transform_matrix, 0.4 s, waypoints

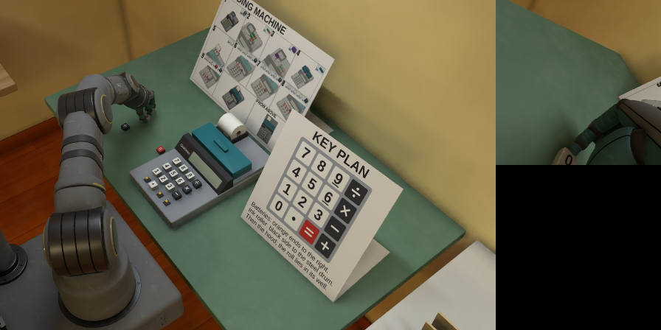R 438 500 14, 0 0 -100, 84 54 0, 6, tips 13 25 104, 14 51 105, 6 36 55. Base. Camera -51 -571 1101, 41 52 -75, 79 -61 1
matrix: -0.536 0.844 -0.003 0.438 0.844 0.536 -0.001 0.500 0.001 -0.003 -1.000 0.014; gripper: 0.006; thumb: 0.013 0.025 0.104; index: 0.014 0.051 0.105; middle: 0.006 0.036 0.055
base: 0.000 0.000 0.000

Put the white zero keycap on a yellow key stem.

matrix: -0.547 0.837 -0.001 0.438 0.837 0.547 -0.004 0.499 -0.003 -0.003 -1.000 0.022; gripper: 0.000; thumb: 0.014 0.035 0.101; index: 0.015 0.042 0.102; middle: 0.006 0.037 0.053
